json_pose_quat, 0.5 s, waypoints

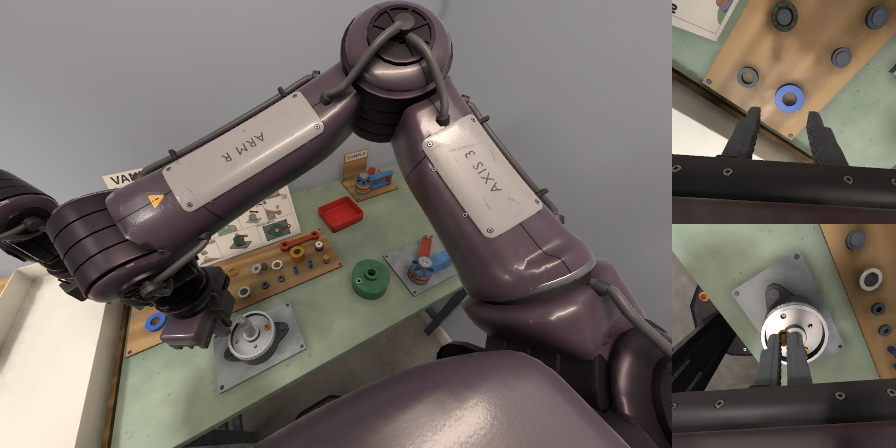R 351 89 138, 0 -1 -100, 91 -41 0, 5. L 518 267 105, 0 0 -100, -84 -55 1, 45. Base. Camera 128 -33 569, 62 -30 -72, -44 -90 0
{"right": {"position": [0.351, 0.089, 0.138], "rotation": [0.003, 0.840, 0.543, -0.001], "gripper": 0.005}, "left": {"position": [0.518, 0.267, 0.105], "rotation": [0.003, 0.880, -0.475, -0.001], "gripper": 0.045}, "base": [0.000, 0.000, 0.000]}

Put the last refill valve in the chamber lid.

{"right": {"position": [0.350, 0.089, 0.092], "rotation": [-0.002, 0.842, 0.540, -0.001], "gripper": 0.000}, "left": {"position": [0.518, 0.267, 0.104]}, "base": [-0.001, 0.000, 0.001]}
